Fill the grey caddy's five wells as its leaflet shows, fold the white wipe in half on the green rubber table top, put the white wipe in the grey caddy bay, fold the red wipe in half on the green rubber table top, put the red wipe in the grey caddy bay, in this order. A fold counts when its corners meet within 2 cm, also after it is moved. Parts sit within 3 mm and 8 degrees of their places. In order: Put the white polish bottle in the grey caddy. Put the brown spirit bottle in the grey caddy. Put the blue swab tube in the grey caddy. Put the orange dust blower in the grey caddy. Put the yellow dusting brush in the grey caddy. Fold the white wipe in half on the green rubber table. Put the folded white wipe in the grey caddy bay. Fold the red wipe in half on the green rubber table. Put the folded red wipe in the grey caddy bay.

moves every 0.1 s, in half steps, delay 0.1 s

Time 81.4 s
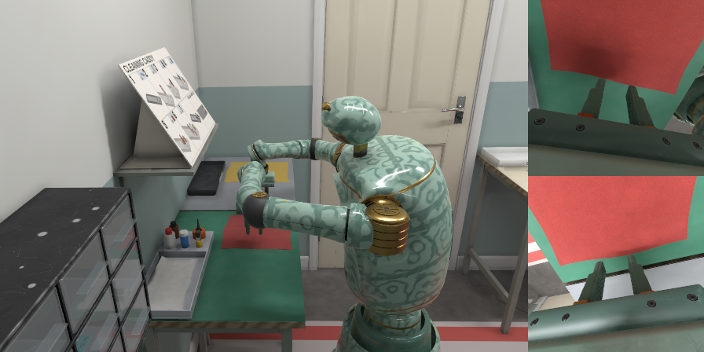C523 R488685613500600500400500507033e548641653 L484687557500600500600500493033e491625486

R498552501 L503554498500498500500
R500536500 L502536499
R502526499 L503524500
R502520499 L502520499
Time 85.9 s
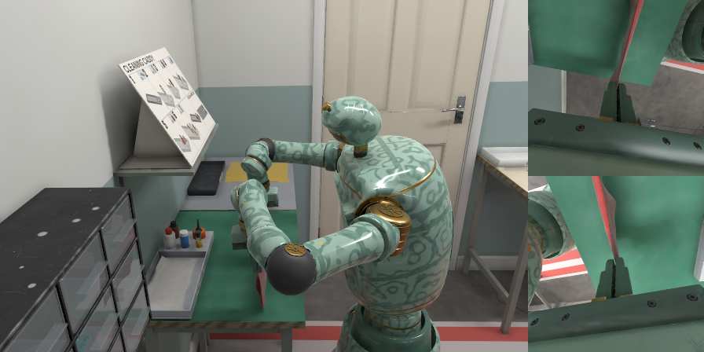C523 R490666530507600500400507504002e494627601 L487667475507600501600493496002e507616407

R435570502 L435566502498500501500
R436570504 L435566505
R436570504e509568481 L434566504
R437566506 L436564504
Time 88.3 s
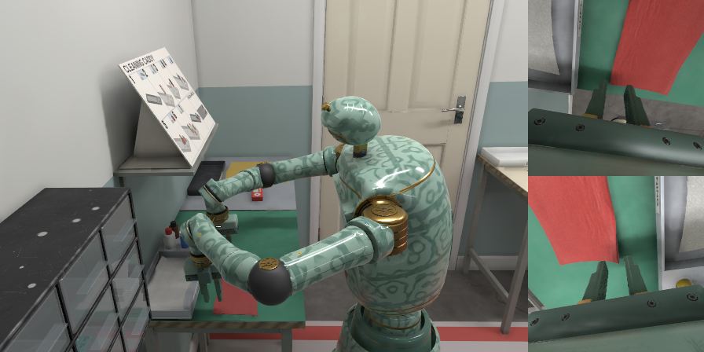C523 R461686531510599500401510504026e494643592 L458687475510599500599490496026e498629419

hold
R504516495499500496500 L502516503498500494500
R506532488499500491500 L502532506499500491500
R505536489499500488500 L501536504500500490500
R504528492 L500530503500500493500
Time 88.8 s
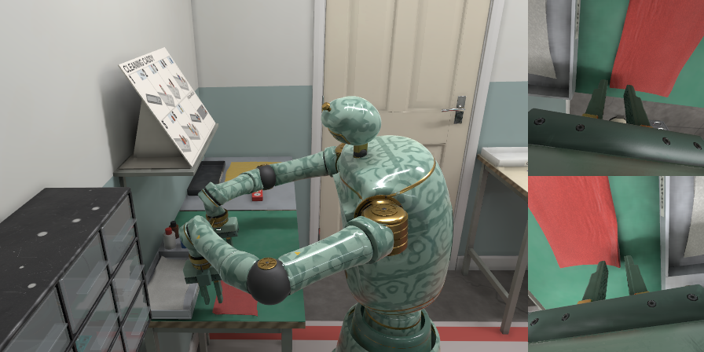C523 R462691529516599499401516504026e495646589 L458692476516599499599484496026e496631422

R504524495500500497500 L502526503
R503520498 L501522502
R502512499
hold
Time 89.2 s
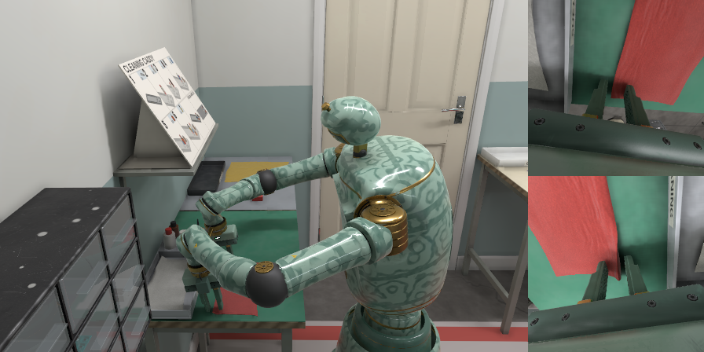C523 R462695529517599500401517504026e495648588 L458696477517599499598483496026e496634423

R502506499499500498500
Re503510498 L503502500
hold
hold
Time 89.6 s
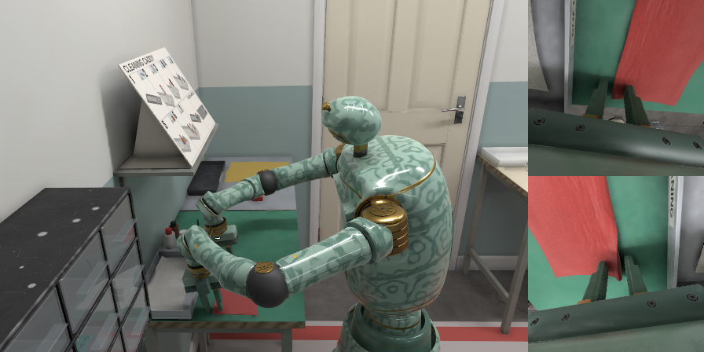C523 R462695529517599499402517504026e496649588 L458696477517599499599483496026e496634423

R504504499502500499493 L504504499502500499493
R509502499 L507504500
R512502499500500500493 L512504499500500497493
R512502499 L514504499
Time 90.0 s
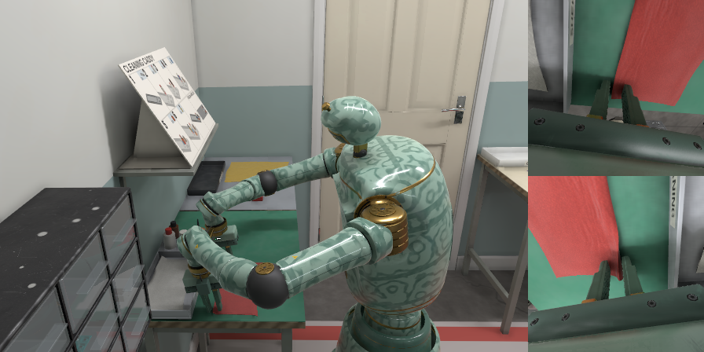C523 R463695529517599500402517504012e496649588 L459696477517599499599483496014e496634422

R513502501499500498495 L514504499499500498494
R511502502 L514504499
R507502500502500499497 L509504499500500500497
hold
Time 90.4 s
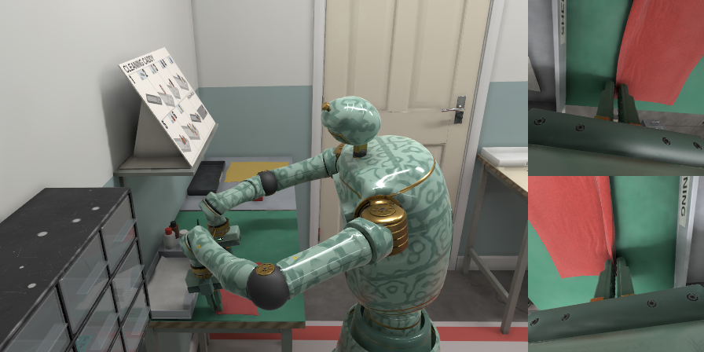C523 R464695529517599499402517504002e496649589 L461697477517599499598483496002e497634421

L504502499502500499497
hold
hold
R503480500499500506500 L502482499499500506500
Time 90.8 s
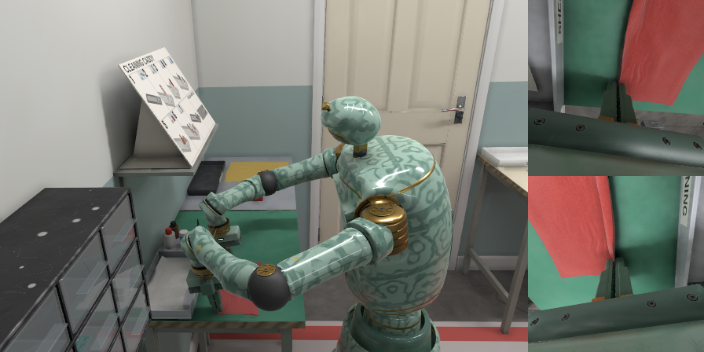C523 R464695529517599500402517504002e496649589 L461697477517599500599483496002e497634421

R500456500501500514500 L502456499501500514500
R496424501500500524500 L500424500500500524500
R494408499501498532500e491450521 L498404501499498530500
R493398500502498533500e491442519 L497396500502498533500
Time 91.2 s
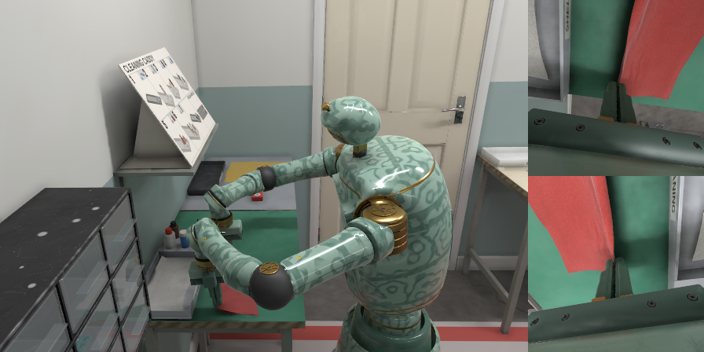C523 R464684529504600500400504504002e494641593 L461686476504600500600496496002e499627416

R491400501502500533500e492438516 L494398499502500533500
R478414504501500536500e494450512 L483414500500500534500
R462436505501500536500e497472507 L466434505501500536500
R440466509501500536500e500504500 L446464507501500536500
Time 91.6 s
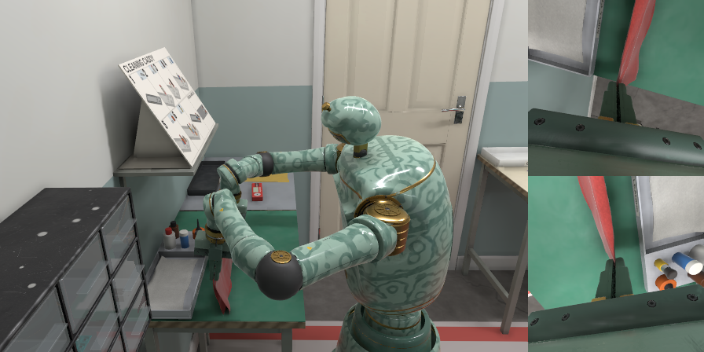C523 R461665529479598501402479504002e493631596 L458666477479598500598521497002e502619412

R424488511501500536500e504530495 L430488506501500536500
R414510510502500530500e505548486 L417512505501500532500e489542513
R410526508501500526500 L412526504501500526500
R413542506502500516500 L414540503500500517500
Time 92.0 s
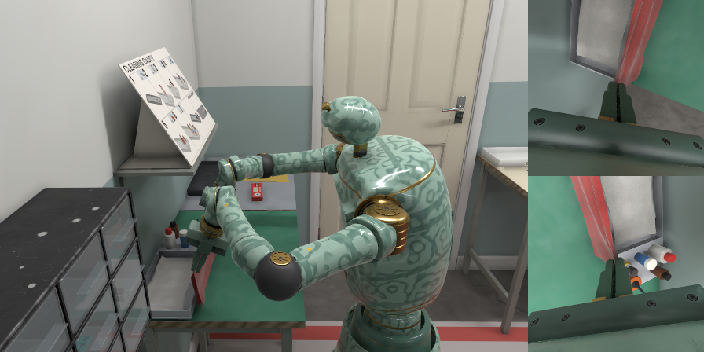C523 R444664531458591502410458504002e494639594 L443665478457590501590543497002e500625415

R417548505501500512500 L418548502500500510500
R422552504 L422552502500500507500
R429556504499500506500 L430556501
R439558504 L440558502501500504500
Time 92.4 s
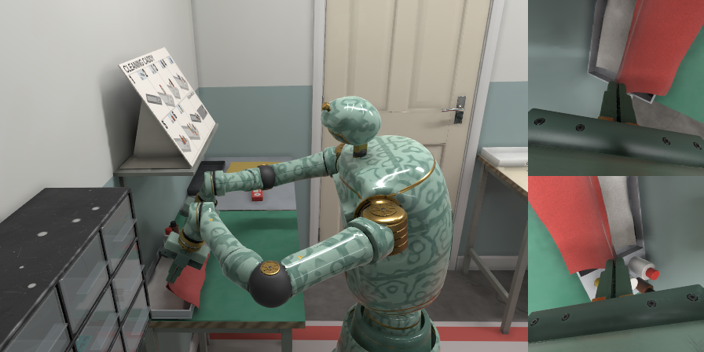C523 R427674532452588502413452504002e494645587 L426675479451587502587549497002e496633422

R449560505 L448560500
R461552504 L460552499
R470544502 L468544501
R477538502 L476536500
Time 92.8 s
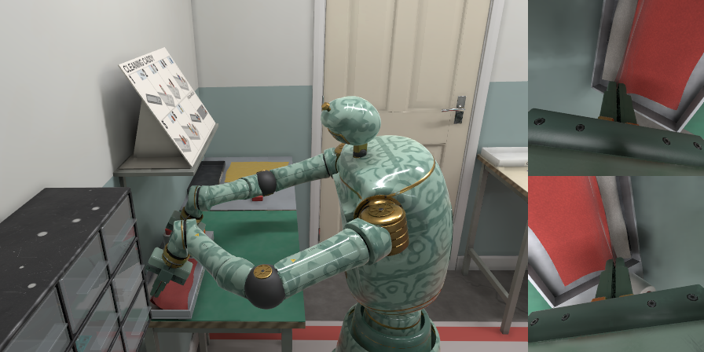C523 R416685532451587502413451504002e495647582 L415686479450587502587550497002e495639428

R482534503 L480532500
R490520503 L490520500
hold
R501500502
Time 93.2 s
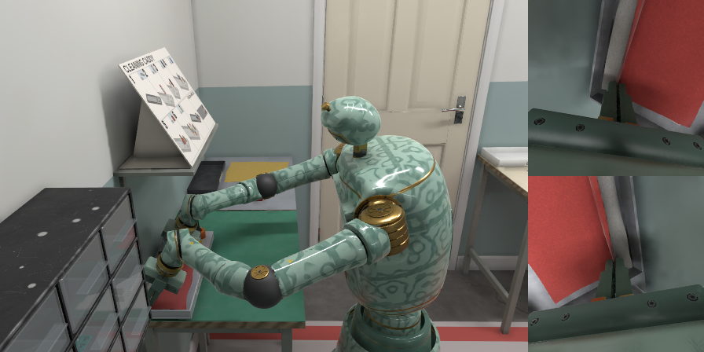C523 R413690532450587502413450504002e495648580 L412691479450587502587550497002e494641431

hold
R501500502500500500518 L500500497500500500518
hold
hold
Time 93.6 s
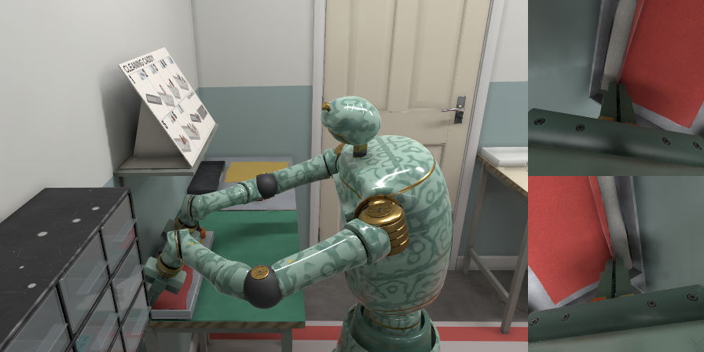C523 R413690533450587502413450504020e495648580 L412691479450587502587550497020e494641431

hold
R502500499
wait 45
R503496500 L503496500
R504482499 L506482501
R507466500 L510466500
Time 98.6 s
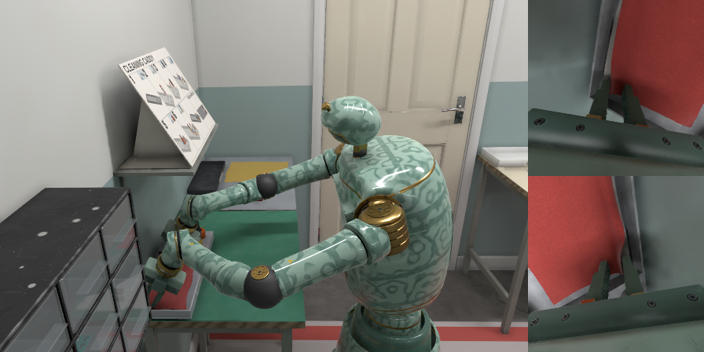C523 R413690532450587502413450504020e495648580 L412691479450587502587550497020e494640431

R514456499 L514458499
R524458500502500499500 L524458500499500498500
R543460498501500494500 L543458498498500494500
R562460497500500490500 L562460497500500490500
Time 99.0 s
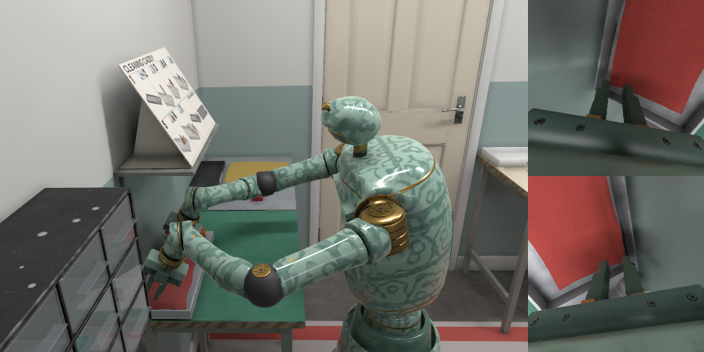C523 R417682532451587502413451503020e495646583 L416682479451587502587549497020e495636427

R581462496501500487500e501494532 L582464498501500487500e514468461
R593466495499500486500 L594466497499500486500
R595468495499500486500 L595468495498500484500
R591470496499500486500 L591470496498500484500
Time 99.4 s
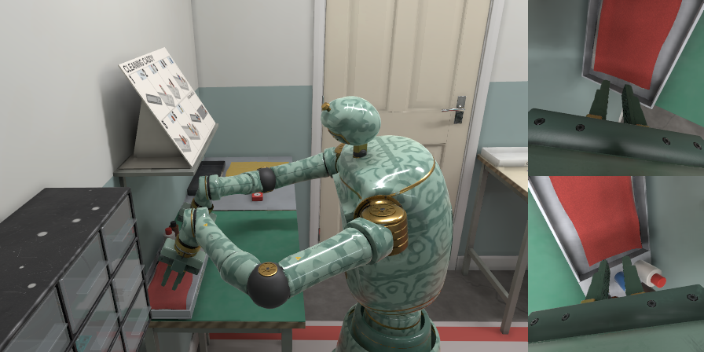C523 R434674531458591501409458504020e495645591 L433675478458591502591542497020e498630418

R572476497501500487500 L572476497498500487500
R552484500500500490500 L553484499499500491500
R527492500 L529492499
L510496500500500497500
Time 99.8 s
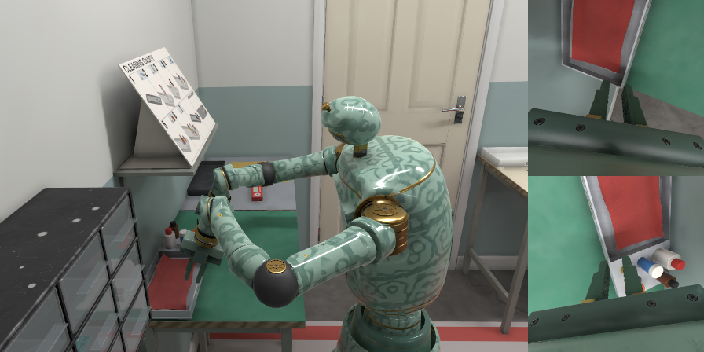C523 R447669531465594501407465504020e494641594 L446671478465594501593535497020e501626414

R502500499500500497500
R502500499
hold
hold
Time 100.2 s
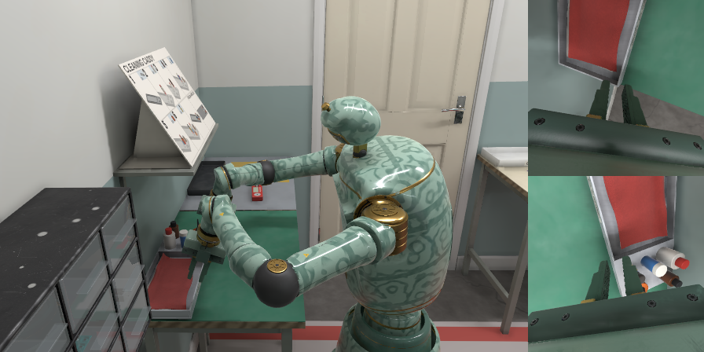C523 R448670531466594501406466503020e494641594 L447670478465594501594535497020e500626414

hold
hold
hold
hold
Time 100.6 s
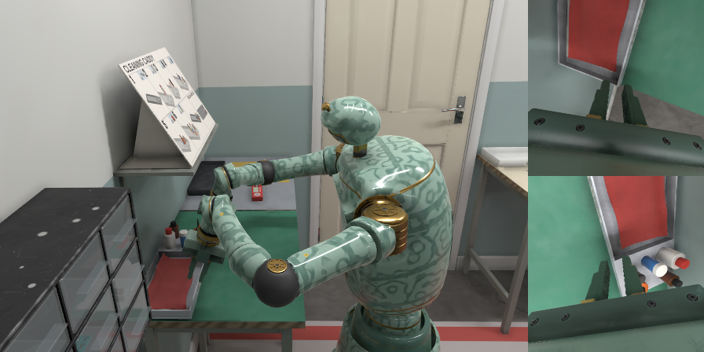C523 R448670531466594501406466503020e494641594 L447670478465594501594535497020e500626414

hold
hold
hold
hold
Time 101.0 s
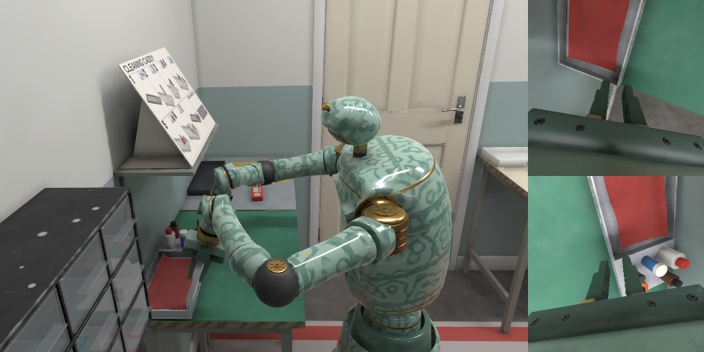C523 R448670531466594501406466503020e494641594 L447670478465594501594535497020e500626414

done
